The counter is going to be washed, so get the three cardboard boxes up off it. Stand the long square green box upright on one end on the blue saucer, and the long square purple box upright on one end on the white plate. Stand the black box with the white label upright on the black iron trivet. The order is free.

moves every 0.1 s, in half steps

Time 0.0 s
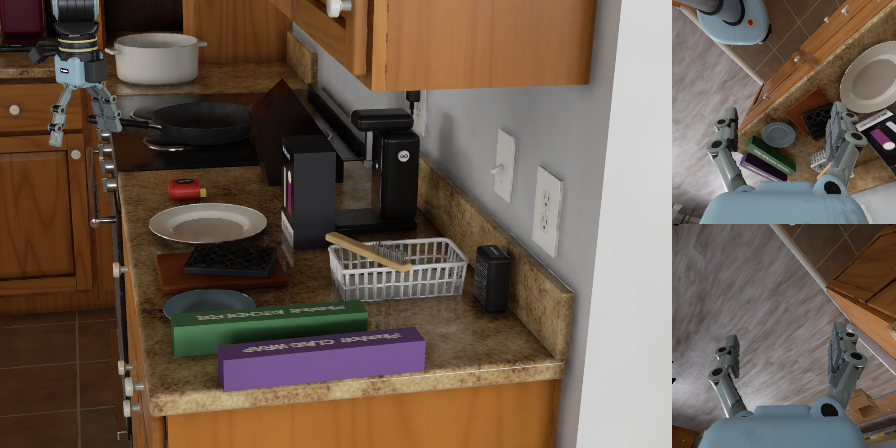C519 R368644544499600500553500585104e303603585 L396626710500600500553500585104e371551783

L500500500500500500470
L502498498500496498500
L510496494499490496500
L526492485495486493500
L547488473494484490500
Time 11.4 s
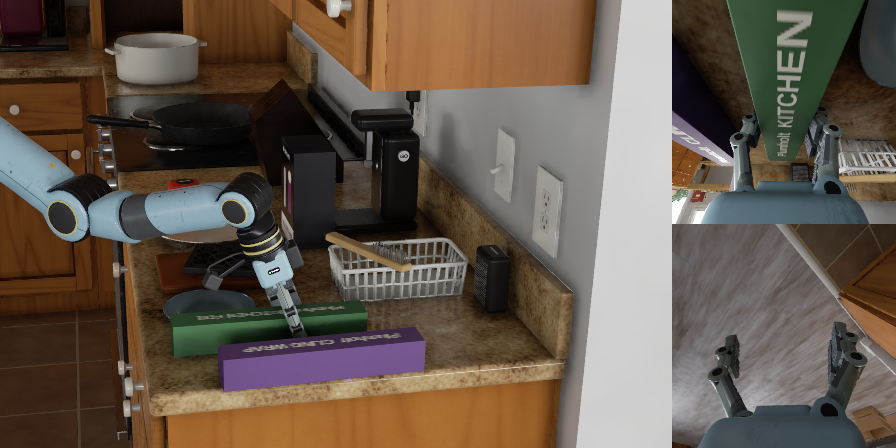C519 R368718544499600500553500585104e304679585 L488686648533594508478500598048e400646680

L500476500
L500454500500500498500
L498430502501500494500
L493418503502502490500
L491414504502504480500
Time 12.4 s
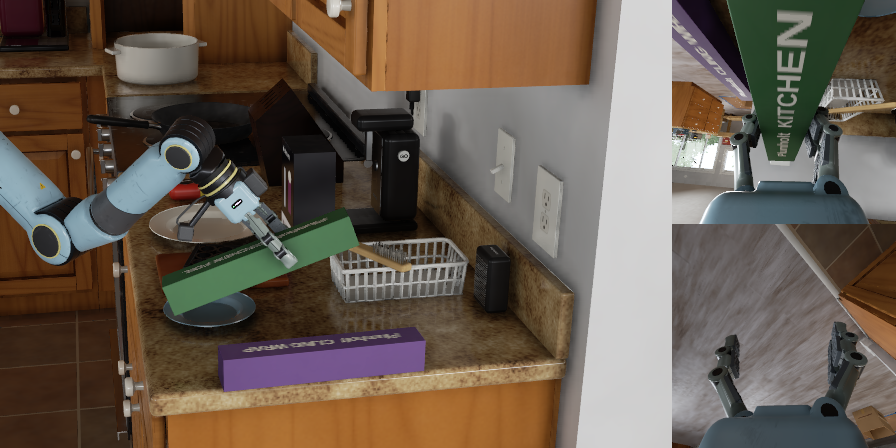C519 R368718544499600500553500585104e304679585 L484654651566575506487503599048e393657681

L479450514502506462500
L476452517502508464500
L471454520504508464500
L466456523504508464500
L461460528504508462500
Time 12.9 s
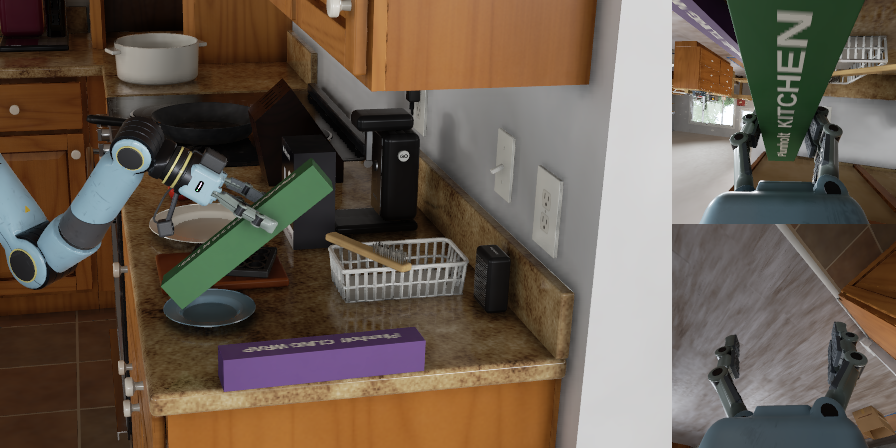C519 R368718544499600500553500585104e304679585 L477642656587548502496504600048e382670685

L457462530502510462500
L456464532500510463500
L457466530499510465500
L462468526500510463500
L464468523498512463500
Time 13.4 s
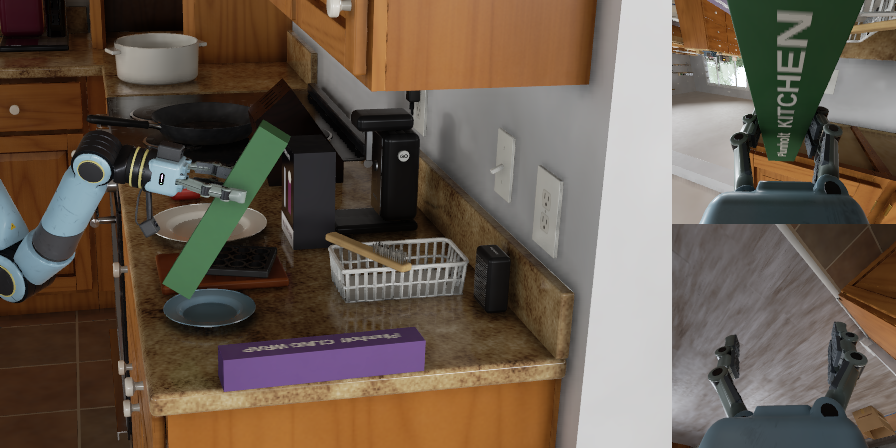C519 R368718544499600500553500585104e304679585 L466633663598517493506503600048e369681698

L467470520496512462500
L468470518495512464500
L468472516497512465500
L470474514497512465500
L471480512495512464500
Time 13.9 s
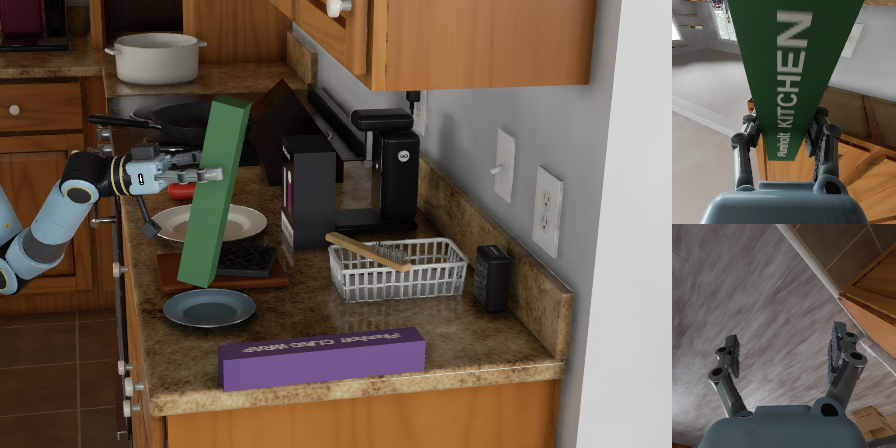C519 R368718544499600500553500585104e304679585 L458626668597484482518503598048e359686718

L473486513497510467500
L478500509498508473500
L484514507498506481500
L491528502498504489500
L498532502
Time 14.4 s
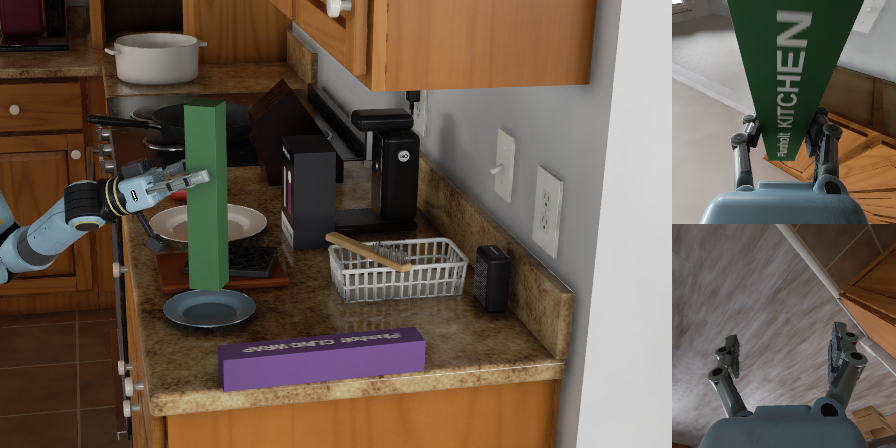C519 R368718544499600500553500585104e304679585 L454629669591466477525501597048e351686730

L500522500
hold
hold
hold
L498510502502500500500
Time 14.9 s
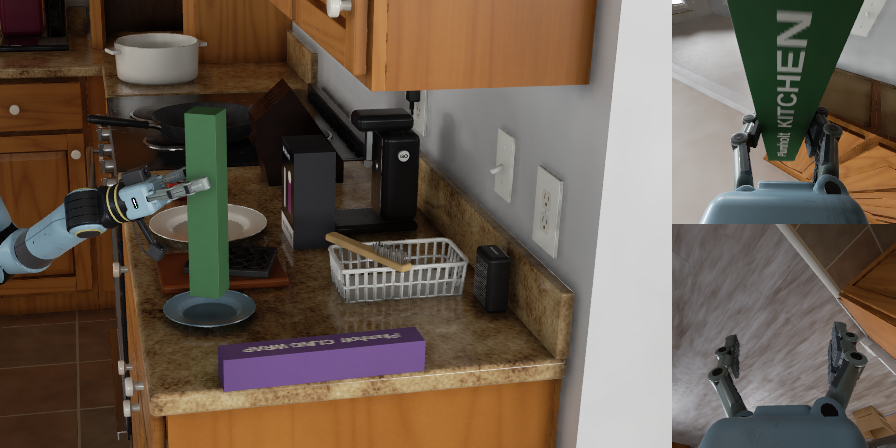C519 R368718544499600500553500585104e304679585 L454631669591466477524501597048e350687731

L498522502
L500534502
L500536500
L500530500
L500522500502500500500
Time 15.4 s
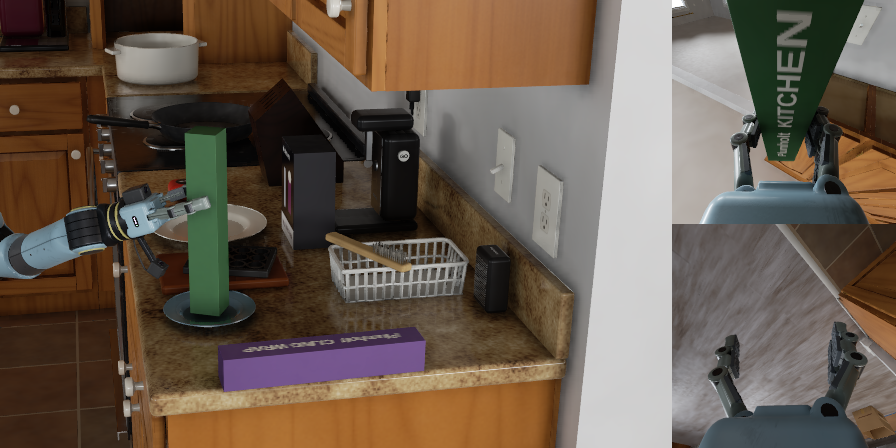C519 R368718544499600500553500585104e304679585 L454640670591467477525500597048e345687731

L500514500
L498510500
hold
hold
hold
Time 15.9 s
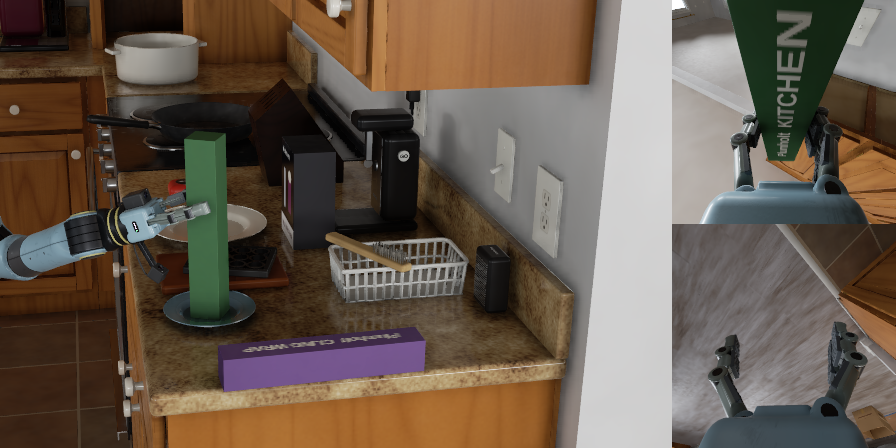C519 R368718544499600500553500585104e304679585 L454641669591467476525499597048e344687731

L500502502500500502538
hold
hold
L500500500
hold
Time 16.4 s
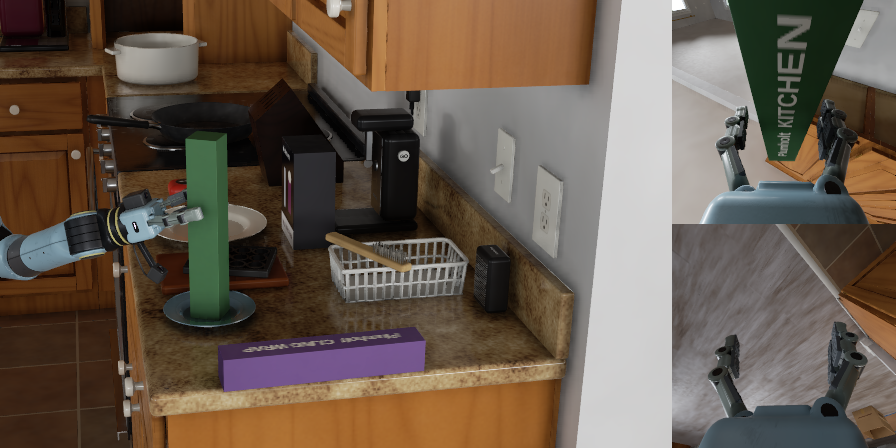C519 R368718544499600500553500585104e304679585 L454642670592467476525499597086e344687731

hold
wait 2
L481506504
L461512508
L439518509497502503500
L427522505496506509500
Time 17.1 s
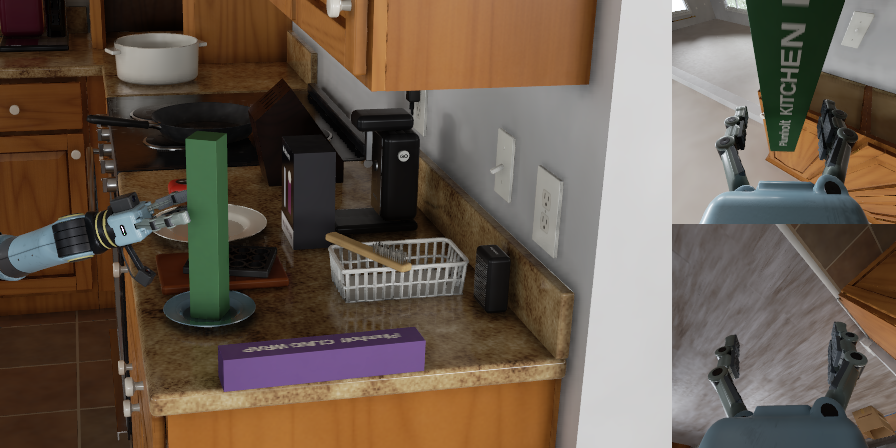C519 R368718544499600500553500585104e304679585 L447644671592468476525500597086e337688733

L432520492493510515500
L445512480491512521500
L459506473491514523500
L467504470491514523488
L472504467489516524500
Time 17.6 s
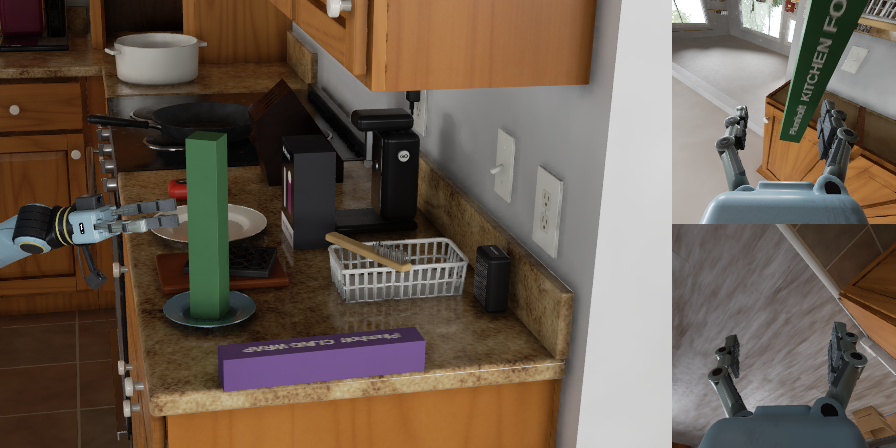C519 R368718544499600500553500585104e304679585 L433648666594483469533513594086e321689728

L475504462488516526500
L479506457490518528500
L483508453489518530500
L492514451489518532500
L501516449489518532500
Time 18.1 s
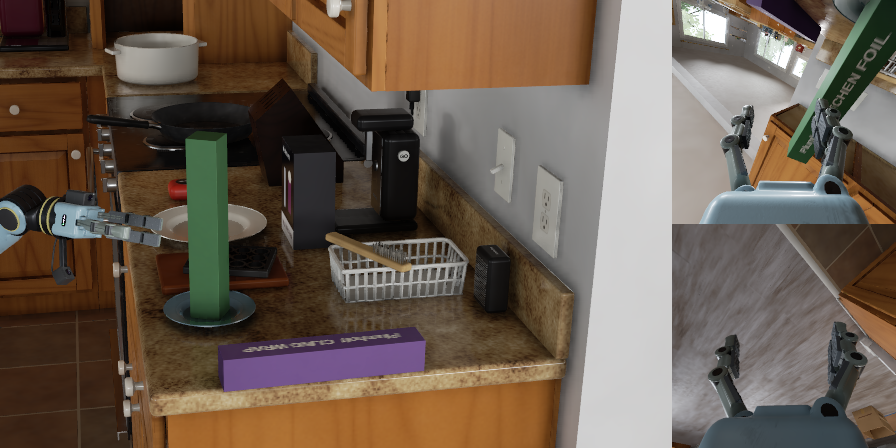C519 R368718544499600500553500585104e304679585 L428650656591503458539532586074e318690714

L515524448489516534500
L530530447490512535500
L546538447492510535500
L558544447492508535500
L572548452497502532500
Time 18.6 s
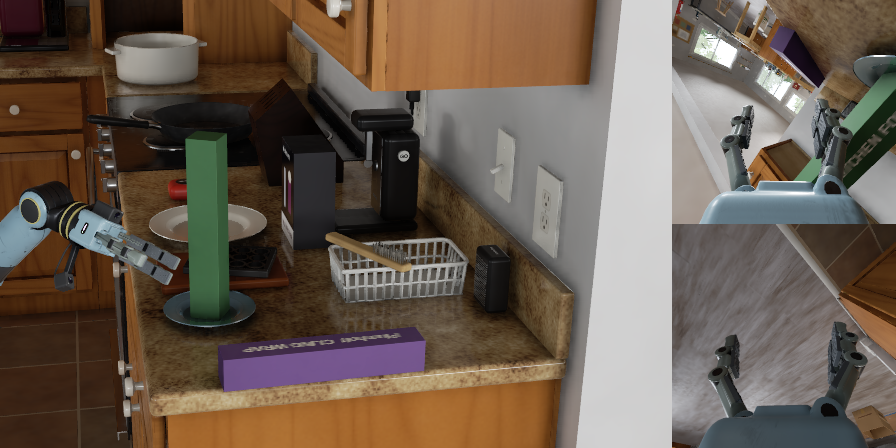C519 R368718544499600500553500585104e304679585 L437659642582526448534551579074e336691705

L581546454502498531500
L585542455506496528500
L587536457511492527500
L584528461515486524500
L580516462522484523500
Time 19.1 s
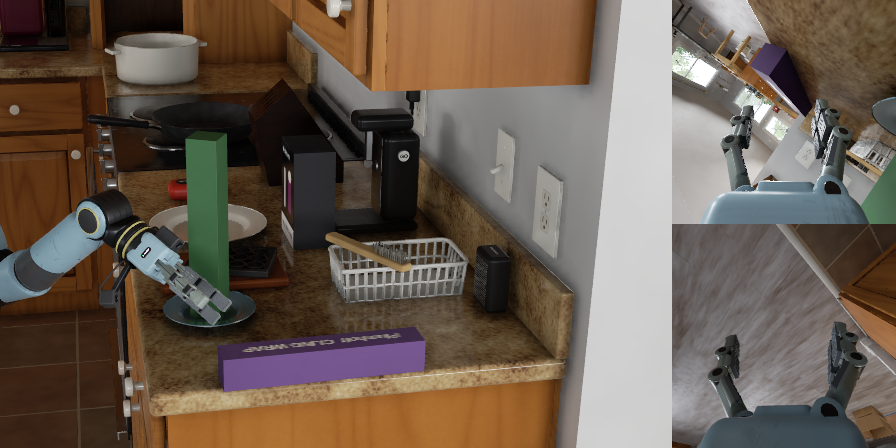C519 R368718544499600500553500585104e304679585 L459670630575548455516552584074e359684692

L569504466526482520500
L562494470529480517500
L551488472530480515500
L544482475530480515500
L540480478530480513500
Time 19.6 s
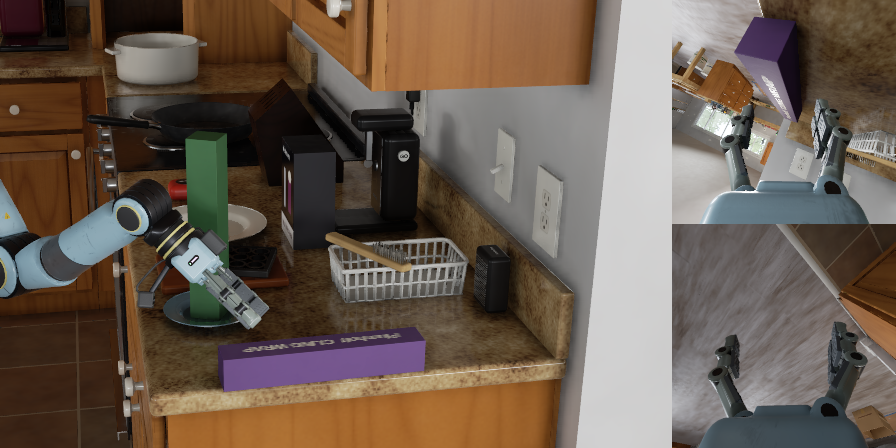C519 R368718544499600500553500585104e304679585 L475670622571568482495531595074e376668672

L535478479530480513500
L530480482530482513500
L528482484528484510500
L523492487523486509500
L517502489517490508500
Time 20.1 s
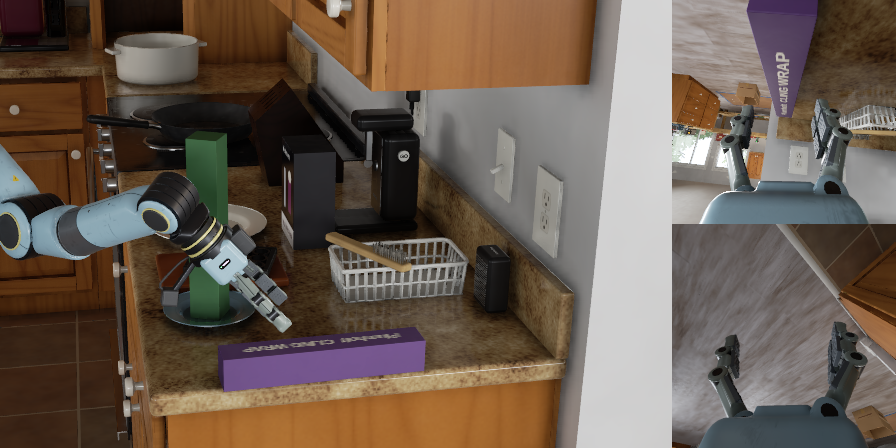C519 R368718544499600500553500585104e304679585 L483666618564576511478505597074e387646659

L508518493511494504500
L503526497506498501500
L500522498
hold
hold
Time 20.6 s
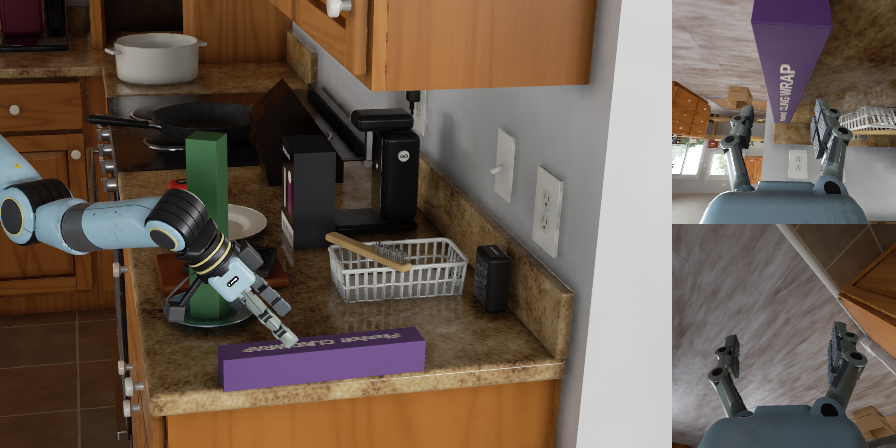C519 R368718544499600500553500585104e304679585 L484671617562576517475499597074e388641657

hold
L500516500
L502536500
L502552500
L500552500
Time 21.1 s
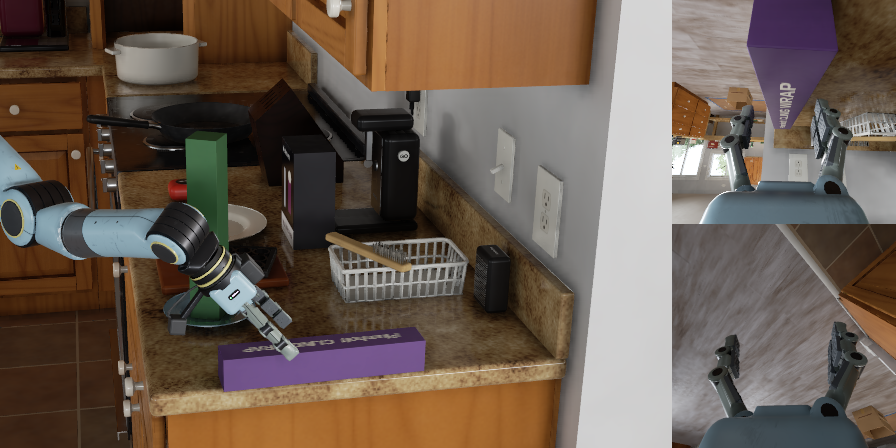C519 R368718544499600500553500585104e304679585 L485677617562576517475499597074e388642658

L498544502500500502500
L498530500
L500514500
L500504500
hold
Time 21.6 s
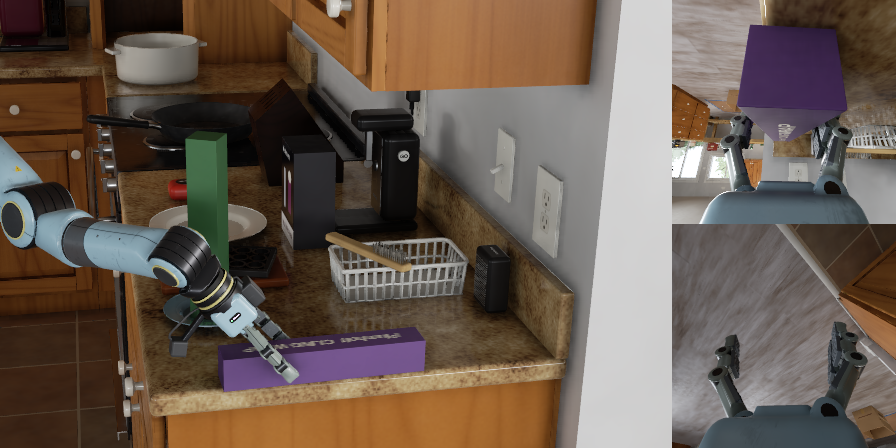C519 R368718544499600500553500585104e304679585 L485684617562577517475499597074e388642658

L498500500500500500460
L498498500500500500460
L498498500500500500460
L500498502500500500460
L500500500500500500460
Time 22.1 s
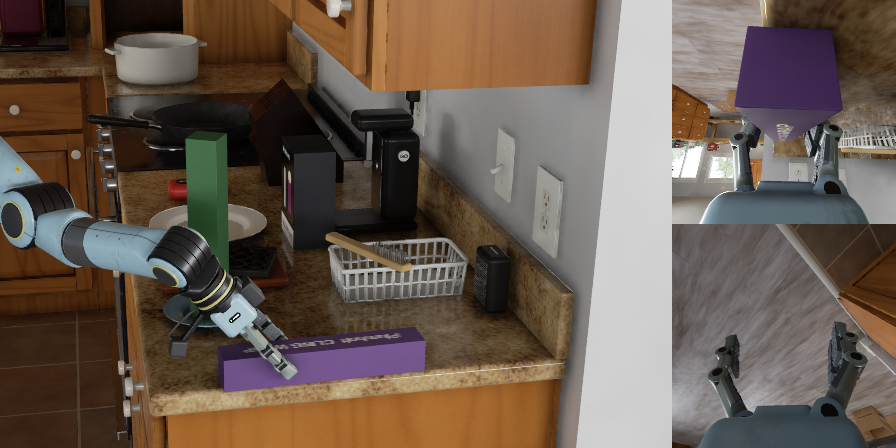C519 R368718544499600500553500585104e304679585 L484684617562577517475499597049e388643658

L500500500500500500490
L500500500500500500490
L500500502500500500490
hold
hold
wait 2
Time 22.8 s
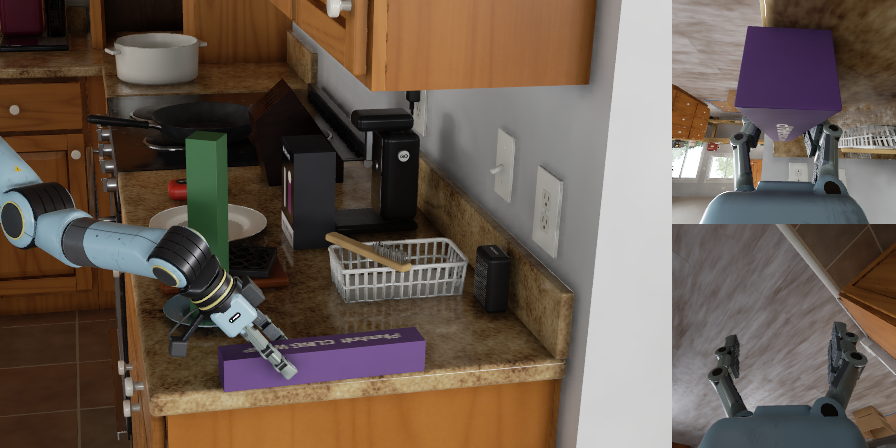C519 R368718544499600500553500585104e304679585 L484684617562577517475499597048e388643658

L500478500
L502456502
L507428508498502500500
L511414515498504502500
L517400524497506503500
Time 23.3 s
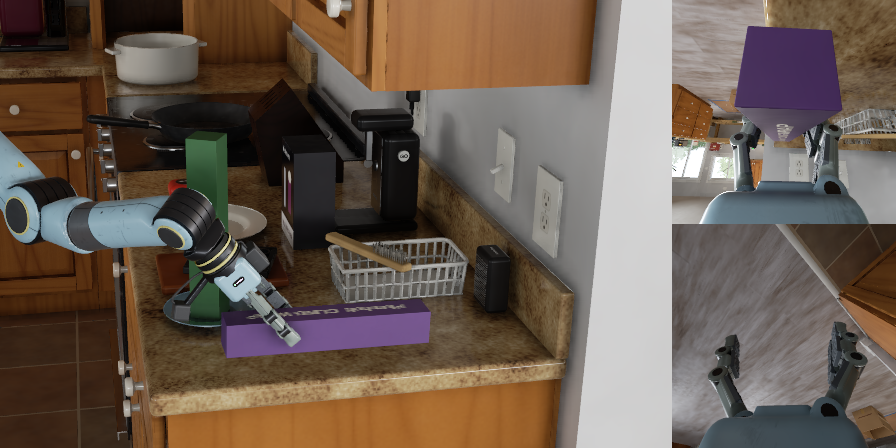C519 R368718544499600500553500585104e304679585 L486669619560578514477500597048e390641659

L520394533497508503500
L518392539497512505500
L517392543495516505500
L515392544495518503500
L510394547496520501500
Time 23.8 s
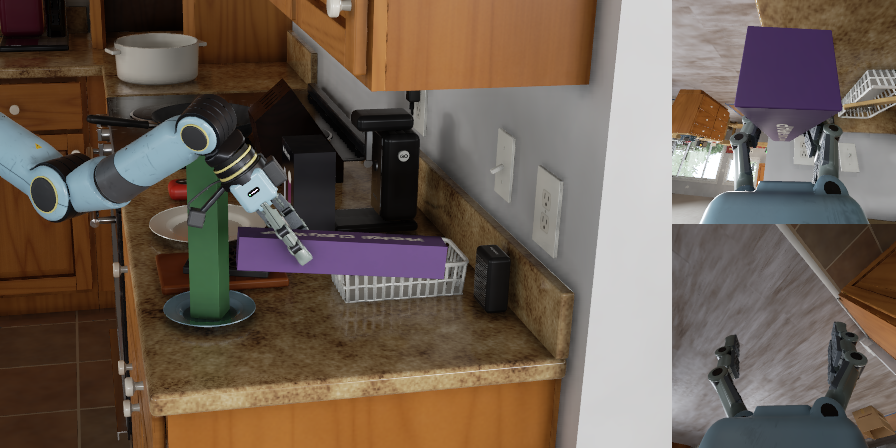C519 R368718544499600500553500585104e304679585 L491642629558582503490503599048e398633665

L506396548496524501500
L503398552496526501500
L500402557495528497500
L497408563495530495500
L492414566497532493500
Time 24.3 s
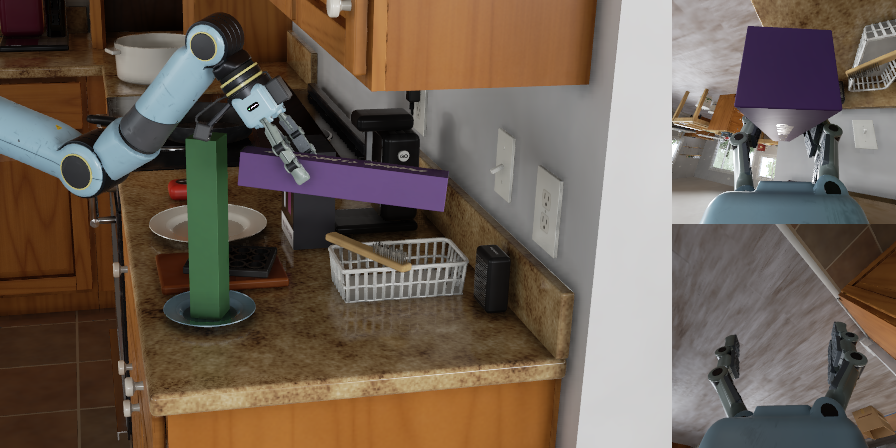C519 R368718544499600500553500585104e304679585 L491618643556581484516508598048e407627676

L489420569500532492500
L486430575500532490500
L483436580501532488500
L480448586503532488500
L477460589504532489500
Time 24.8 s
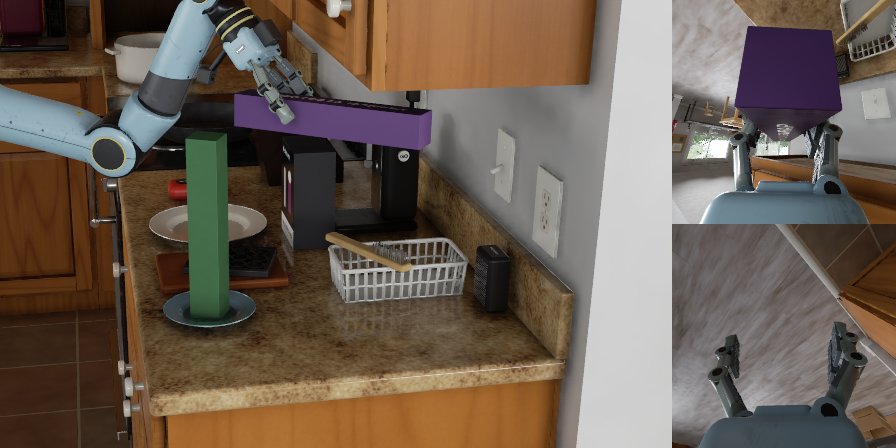C519 R368718544499600500553500585104e304679585 L487602663556576468545504589048e413624695

L472474594504532489500
L469488598506530489500
L462502600508526491500
L458514599510524494500
L451524596513524499500
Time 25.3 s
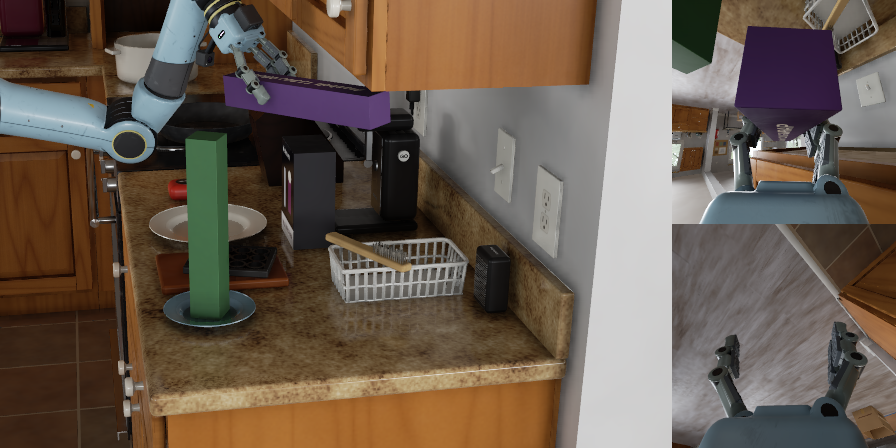C519 R368718544499600500553500585104e304679585 L478601688553574459566494575048e413627727

L445530593514522503500
L440536587515520507500
L435540582515518514500
L432542577519514518500
L431542575522512521500
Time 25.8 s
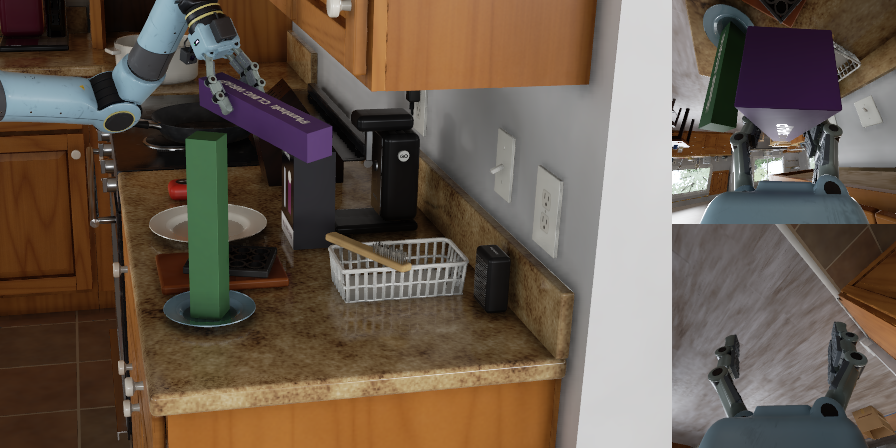C519 R368718544499600500553500585104e304679585 L462611710539585464578491562048e399622760

L431542571524510523500
L436540568525508526500
L443534565527504526500e440412559
L452530561529502525500e453418539
L460526563530502523500e471436520
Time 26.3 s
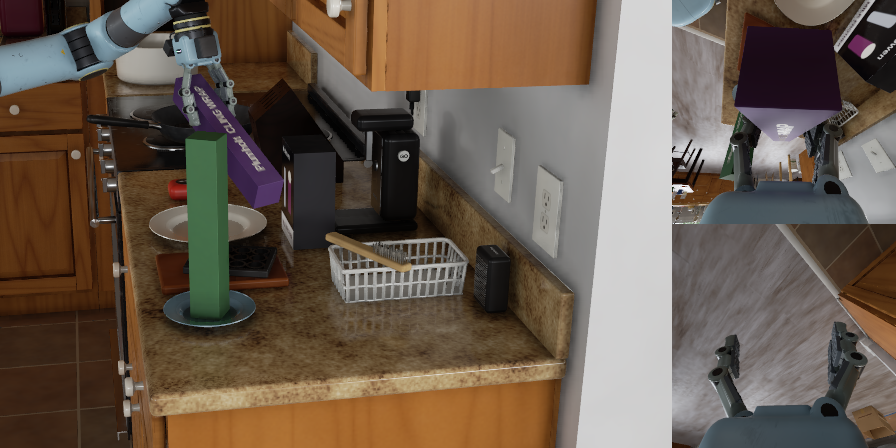C519 R368718544499600500553500585104e304679585 L448621727517597485583494556048e383602779

L468522565532504523500e477444511
L474516566532504521500e481430504
L478510563535504520500
L483508560533504519500
L487502561533504517500
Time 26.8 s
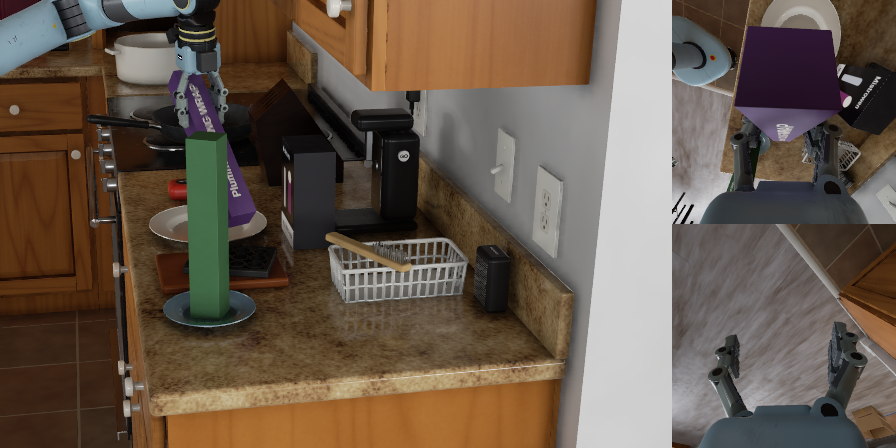C519 R368718544499600500553500585104e304679585 L442625743498599514586495551048e378584779

L491498559533506517500
L494494558535506518500
L496490556535506518500
L498488555533506517500
L501484553533506517500
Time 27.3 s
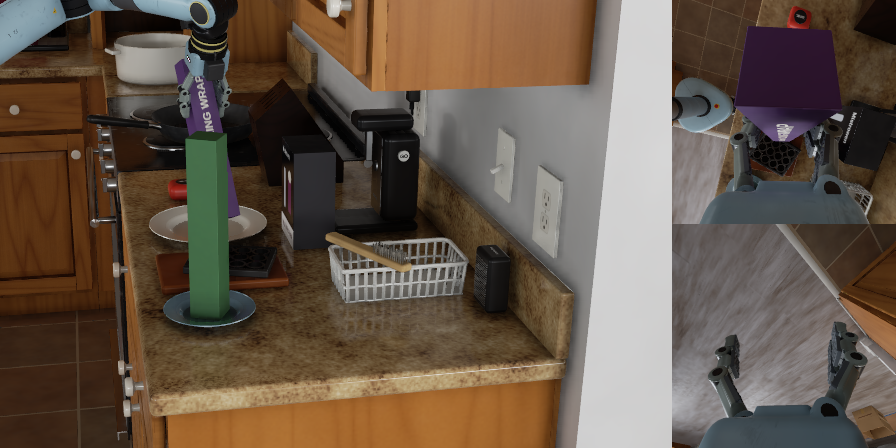C519 R368718544499600500553500585104e304679585 L441624759483588544589495544048e380572773

L501482551533508519500
L502482546533508519500
L502484539531506519500
L503490531529506517500
L503500523524506513500
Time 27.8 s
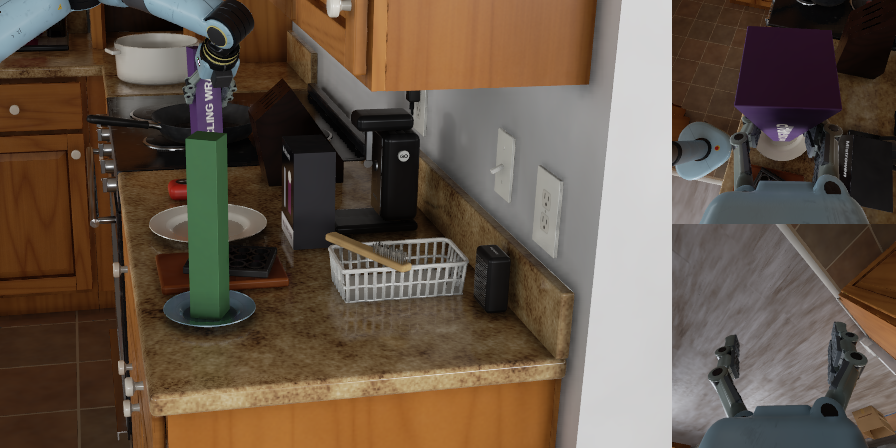C519 R368718544499600500553500585104e304679585 L441621769473569567593500538048e385566764

L503516515514504509500
L501528506507502506500
L500522502
hold
hold
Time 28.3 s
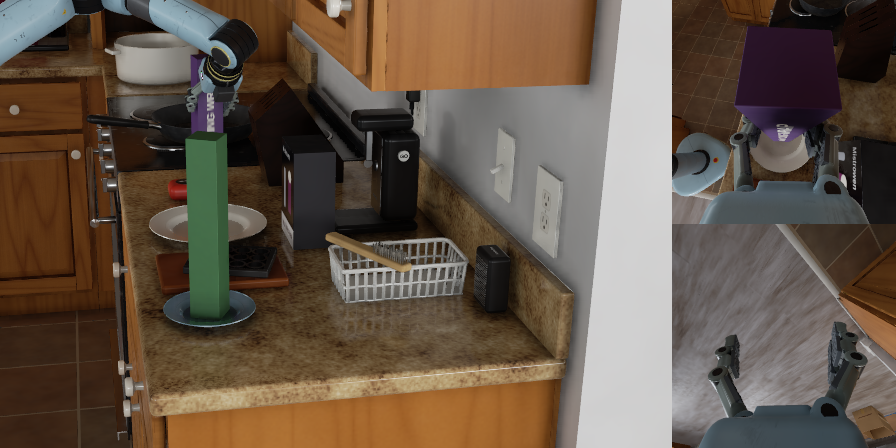C519 R368718544499600500553500585104e304679585 L442626771471564571593501537048e388567762

hold
hold
R500494500 L500500500
R500486500e500486500 Le504490499
R500476500e500474500 Le507482497
R500468500e498466500 Le507476497
